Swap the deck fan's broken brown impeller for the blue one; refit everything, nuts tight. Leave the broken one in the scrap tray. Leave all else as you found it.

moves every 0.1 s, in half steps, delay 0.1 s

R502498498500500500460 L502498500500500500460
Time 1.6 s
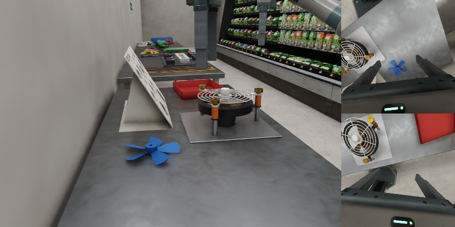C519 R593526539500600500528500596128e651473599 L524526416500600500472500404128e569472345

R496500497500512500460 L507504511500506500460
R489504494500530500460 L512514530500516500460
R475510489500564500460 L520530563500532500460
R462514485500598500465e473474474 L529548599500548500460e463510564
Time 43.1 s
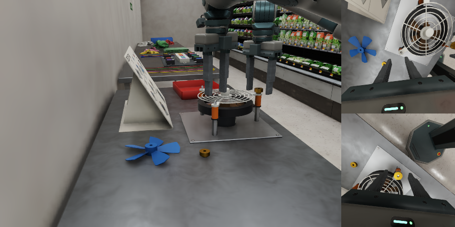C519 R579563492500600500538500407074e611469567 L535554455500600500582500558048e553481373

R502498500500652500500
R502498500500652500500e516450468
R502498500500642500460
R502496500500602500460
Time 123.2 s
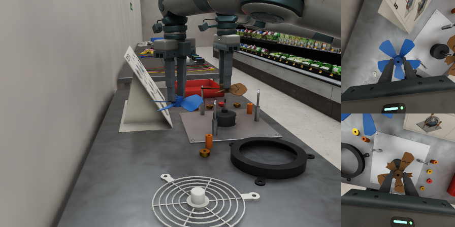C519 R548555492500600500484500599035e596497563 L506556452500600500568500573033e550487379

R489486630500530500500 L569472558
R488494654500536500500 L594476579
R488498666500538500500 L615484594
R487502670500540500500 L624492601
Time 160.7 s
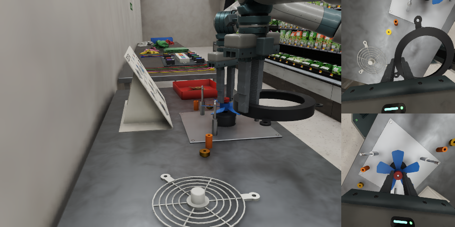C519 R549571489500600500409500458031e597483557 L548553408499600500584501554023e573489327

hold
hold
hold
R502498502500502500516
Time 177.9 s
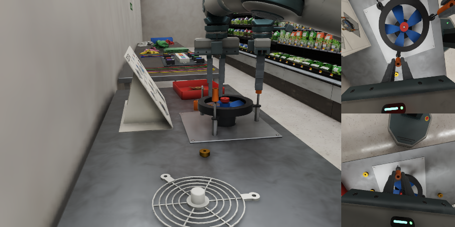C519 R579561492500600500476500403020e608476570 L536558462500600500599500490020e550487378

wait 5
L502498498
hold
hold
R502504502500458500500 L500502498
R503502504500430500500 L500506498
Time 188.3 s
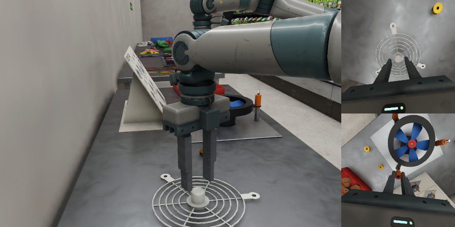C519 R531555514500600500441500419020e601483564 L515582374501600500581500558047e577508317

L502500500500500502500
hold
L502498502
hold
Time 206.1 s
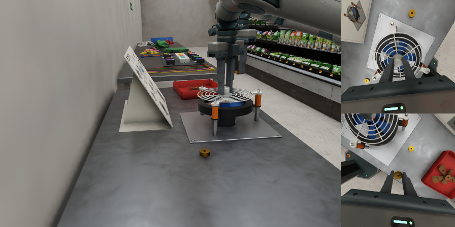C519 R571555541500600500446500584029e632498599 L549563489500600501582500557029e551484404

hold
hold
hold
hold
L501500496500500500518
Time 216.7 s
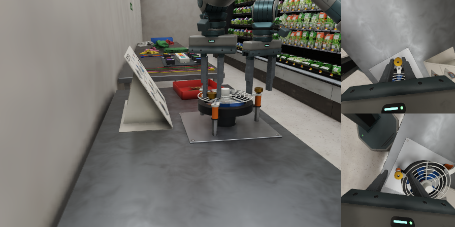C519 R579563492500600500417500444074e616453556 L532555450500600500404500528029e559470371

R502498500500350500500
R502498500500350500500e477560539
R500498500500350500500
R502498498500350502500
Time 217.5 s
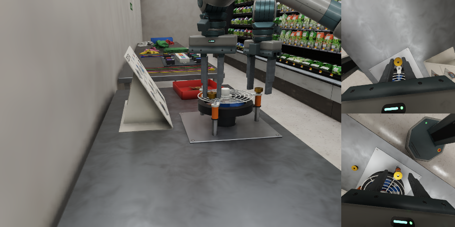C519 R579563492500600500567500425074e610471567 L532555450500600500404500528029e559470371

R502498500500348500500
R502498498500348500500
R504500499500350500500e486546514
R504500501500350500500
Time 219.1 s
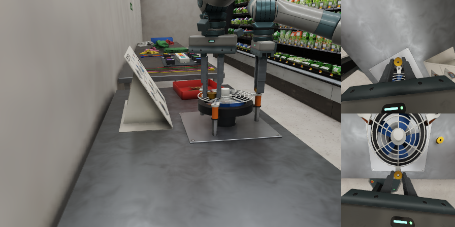C519 R579563492500600500505500600029e605489573 L532555449500600500404500528029e559470371

R502498500500616500500e507472495
R502498500500638500500
R502498500500648500500e510460489
R502498500500654500500
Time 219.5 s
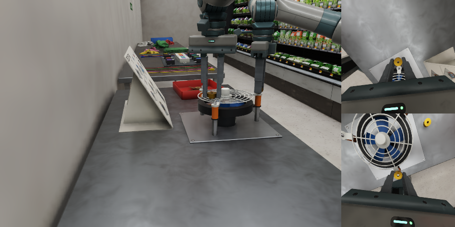C519 R579563492500600500562500578029e606484572 L532555449500600500404500528029e559470371

R502498500500656500500e512458487
R502498500500656500500
R502498500500656500500
R502498500500658500500e512456483
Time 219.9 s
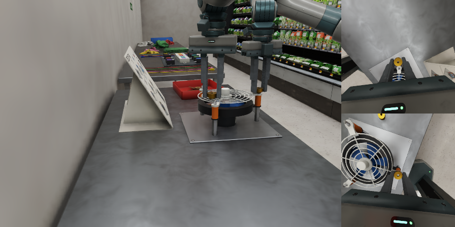C519 R579563492500600500600500502029e608477570 L532555449500600500404500528029e559470371

R502498500500658500500
R502498502500658500500e515450478
R502498502500658500500
R504498503500658500500
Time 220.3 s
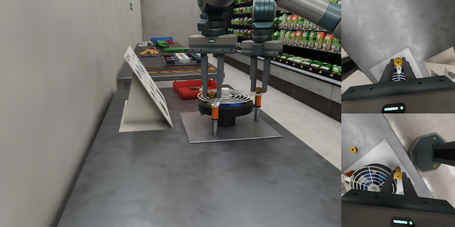C519 R579563492500600500564500423029e611469566 L532555450500600500404500528029e559470371

R504498503500658500500e516448470
R504498503500656500500
R504498503500656500500
R504498501500656500500e518442456
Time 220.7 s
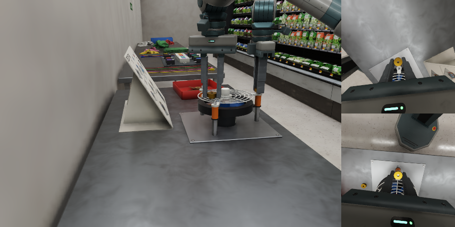C519 R579563492500600500481500402029e614460562 L532555449500600500404500528029e559470371

R504498501500658500500
R504498501500658500500
R504498501500658500500
R504498501500658500500
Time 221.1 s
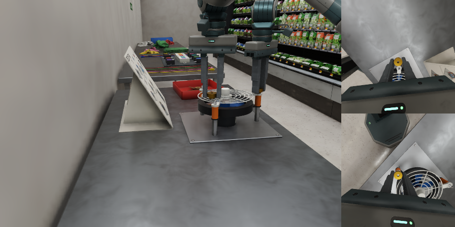C519 R579563492500600500411500454029e617450553 L532555450500600500404500528029e559470371

R504498501500634500500e519448434
R504498501500588500500
hold
hold
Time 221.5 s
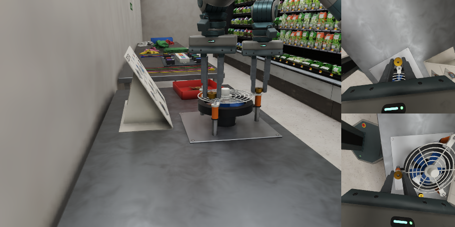C519 R579563492500600500402500520029e621443545 L532555449500600500404500528029e559470371

hold
hold
R504498501502500500511
hold
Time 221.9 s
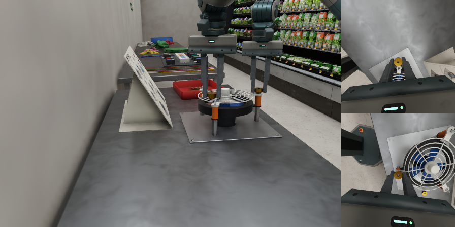C519 R579563492500600500403500524031e621442545 L532555449500600500404500528029e559470371

R502498500500494500534
R502500500500458500500
R502500500500412498500
R502500502500374500500
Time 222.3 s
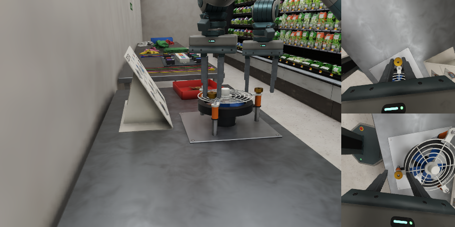C519 R579563492500600500401500512074e620445547 L532555449500600500404500528029e559470371

R500498502500356500500
R500498502500352500500
R500498500500350500500
R502498500500350500500e476562547
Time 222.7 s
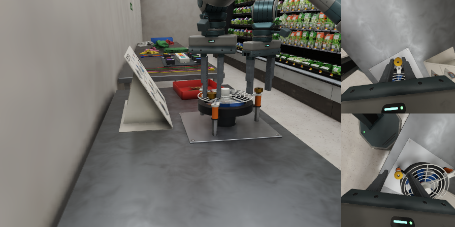C519 R579563492500600500422500437074e615455558 L532555450500600500404500528029e559470371

R502498500500350500500
R502498500500350500500
R502500498500350500500e480558532
R502500498500350500500
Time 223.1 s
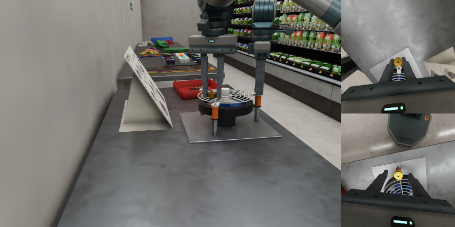C519 R579563492500600500496500400074e612464564 L532555449500600500404500528029e559470371

R502498498500350500500e484552526
R502498498500348500500
R502498500500348500500e485550522
R502498500500350500500
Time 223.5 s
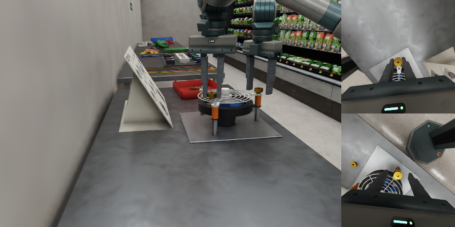C519 R579563492500600500573500432074e609473568 L532555449500600500404500528029e559470371

R502500500500350500500e485546518
R502500500500350500500
R504500501500350500500
R502498500500350500500e488544513
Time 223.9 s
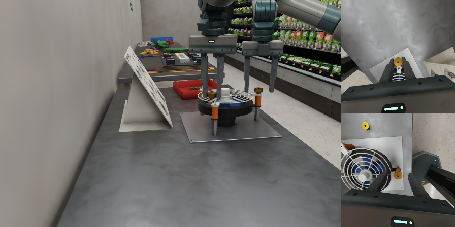C519 R579563492500600500599500510074e607480571 L532555450500600500404500528029e559470371

R504498501500348500500
R502498498500348500500
R502498498500354500460e489538507
R502500500502392500460
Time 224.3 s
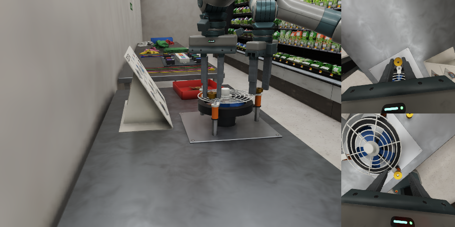C519 R579563492500600500557501582072e605487573 L532555450500600500404500528029e559470371

R502498500502438500460
R504500501502476500466
hold
hold
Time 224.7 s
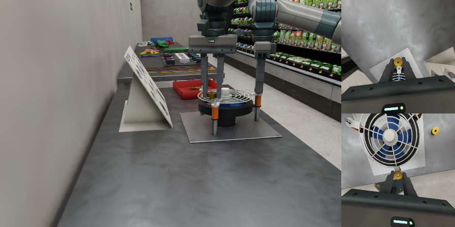C519 R579563492500600500524500597028e605488573 L532555449500600500404500528029e559470371

R504498501500506500500
R504498501500544500500
R504498501500592500500
R502498500500630500500e505470491
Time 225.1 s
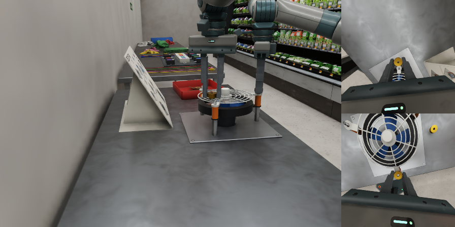C519 R579563492500600500543500590028e605487572 L532555449500600500404500528029e559470371

R502498500500648500500
R502498500500654500500e510458489
R502498500500656500500
R502498500500656500500e512456485
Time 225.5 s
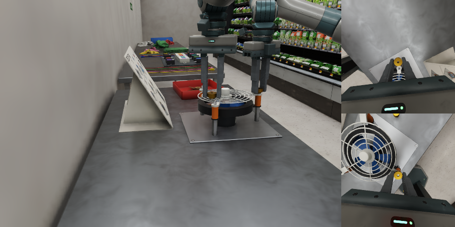C519 R579563492500600500596500528028e607481571 L532555449500600500404500528029e559470371

R502498500500656500500
R502498500500656500500e514456486
R502498500500656500500
R502498500500656500500e515452480
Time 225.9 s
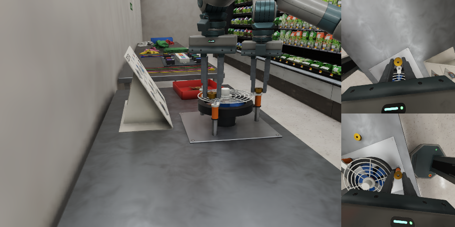C519 R579563492500600500582500443028e609473568 L532555449500600500404500528029e559470371

R502498502500654500500
R504498503500654500500
R504498503500656500500e516448472
R504498503500656500500
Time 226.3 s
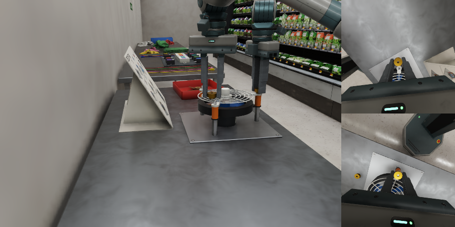C519 R579563492500600500509500400028e612465564 L532555449500600500404500528029e559470371

R504498501500656500500
R504498501500656500500e518444458
R504498501500656500500
R504498501500656500500
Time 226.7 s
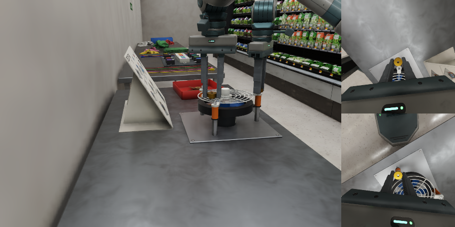C519 R579564492500600500429500430028e615455558 L532555450500600500404500528029e559470371

R504498501502654500500
R504498501502654500500
R504498501502650500500e522440426
R504498501500612500500
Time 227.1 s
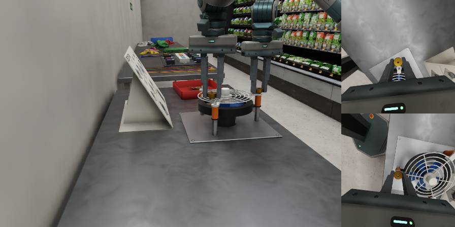C519 R579564492500600500400500510028e619445548 L532555450500600500404500528029e559470371

R504498501500564500500
hold
hold
hold
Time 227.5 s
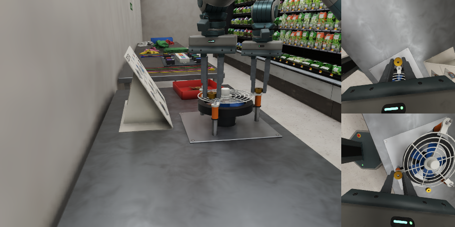C519 R579564492500600500407500537028e621442544 L532555449500600500404500528029e559470371

hold
R504498501500500500511
hold
hold
hold
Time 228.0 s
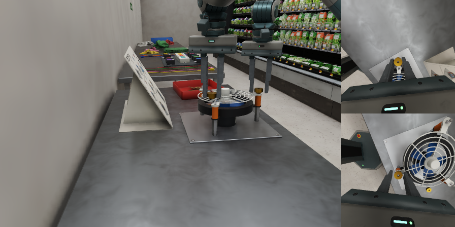C519 R579564492500600500407500537039e621442544 L532555449500600500404500528029e559470371

R502498500500478500535
R502500500500434500500
R502500500500390500500
R500500502500364500500
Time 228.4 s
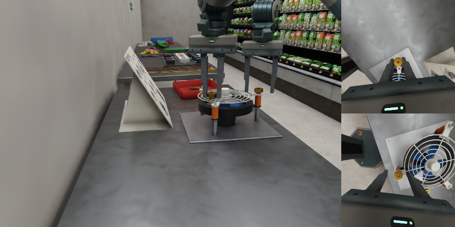C519 R579564492500600500402500518074e619445548 L532555449500600500404500528029e559470371

R500498502500354500500
R500498502500350500500e474562557
R502498500500350500500
R502498500500350500500
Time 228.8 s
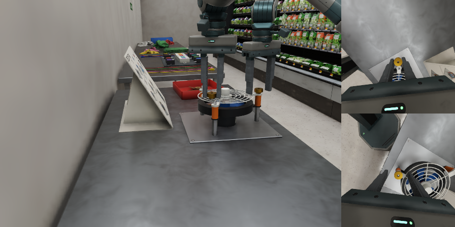C519 R579564492500600500420500440074e615455558 L532555450500600500404500528029e559470371

R502500498500350500500
R500500500500350502500e479560538
R500498500500350500500
R502498500500350500500
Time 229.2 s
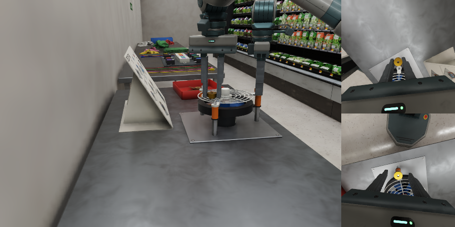C519 R579564492500600500493500400074e612465564 L532555450500600500404500528029e559470371

R502498498500350500500e482554526
R502500498500350500500
R502498500500348500500e485548520
R504498499500348500500
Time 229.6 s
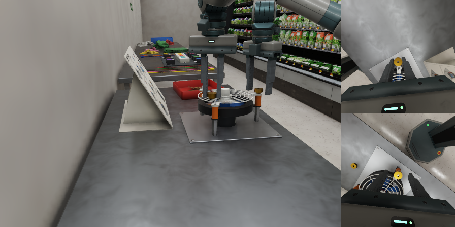C519 R579564492500600500571500429074e609473568 L532555449500600500404500528029e559470371

R504498501500348500500
R504500501500350500500e488546517
R502500500500350500500
R502498500500350500500
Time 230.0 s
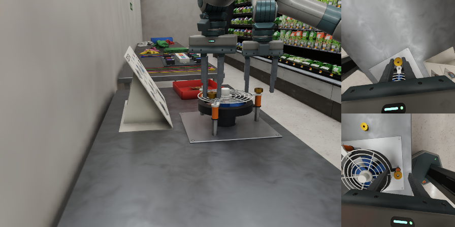C519 R579564492500600500600500507074e607480571 L532555450500600500404500528029e559470371

R502498498500350500500e487542508
R504498501500350500500
R502500500500370500460
R504500501502414500460
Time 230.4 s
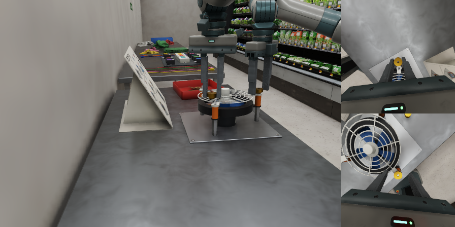C519 R579563492500600500560500580072e605487573 L532555450500600500404500528029e559470371

R502498500502458500460
R502498500500486500466
hold
hold
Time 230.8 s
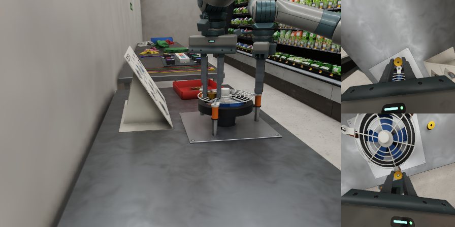C519 R579564492500600500537500593028e605489573 L532555449500600500404500528029e559470371

R502498500500522500500e501490494
R502498500500566500500
R502498500500606500500
R502498500500632500500e507468491
